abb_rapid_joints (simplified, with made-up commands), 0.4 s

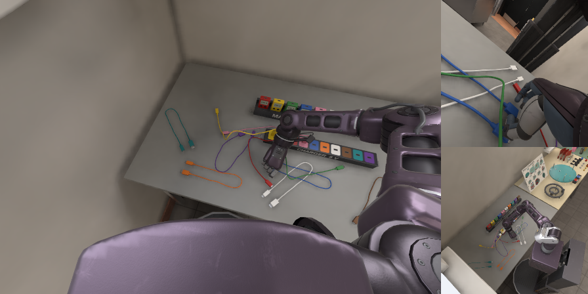R joints 70 45 -115 87 116 -68 -125, 341 -196 807, -2 1 -100, -90 44 3, 16, tips 14 19 90, 14 59 92, 6 36 62, -8 33 55, -18 32 50. Torso joints 731. Base. Head 0 63. Camera 114 -3 1432, 45 0 -89, 0 -100 0
MoveAbsJ [70.4,45.4,-114.8,86.9,115.6,-68.1,-125.2], v10, fine, tool0;
g_MoveTo 16.3;
Set_thumb [13.8,19.0,90.4];
Set_index [14.1,59.5,91.9];
Set_middle [5.5,36.4,62.1];
Set_ring [-7.9,33.3,55.0];
Set_little [-18.2,32.3,49.7];
Set_torso [730.8];
Set_base [0.0,0.0,0.0];
Set_head [0.0,63.0];

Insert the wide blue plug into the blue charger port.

MoveAbsJ [69.2,44.7,-114.6,85.4,115.4,-67.7,-126.1], v20, fine, tool0;
g_MoveTo 16.2;
Set_thumb [13.7,18.9,90.4];
Set_index [14.1,59.5,91.8];
Set_middle [5.5,36.4,62.2];
Set_ring [-7.9,33.3,55.1];
Set_little [-18.0,32.4,49.3];
Set_head [0.1,62.9];
